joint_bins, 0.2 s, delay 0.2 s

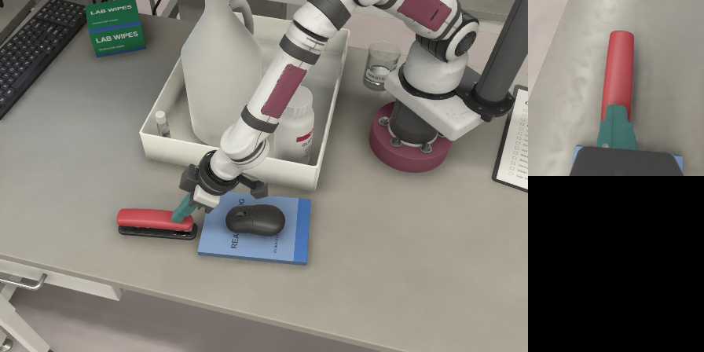R joints 1 45 100 -71 25 92, 513 -90 59, 39 -34 -85, -66 -75 0, 0. Camera 682 401 826, -36 -49 -79, -81 59 0

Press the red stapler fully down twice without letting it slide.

124 106 134 149 142 100 127
